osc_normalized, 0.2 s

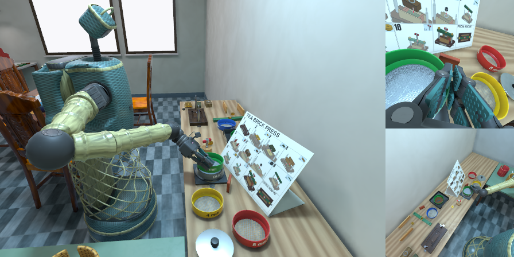R 672 -431 107, 75 -33 -57, -33 -94 11, 5. Camera 634 -1196 689, -4 89 -46, 100 4 -1

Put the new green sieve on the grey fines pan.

[0.002, 0.005, -0.050, 0.000, 0.000, 0.000, 1.00]
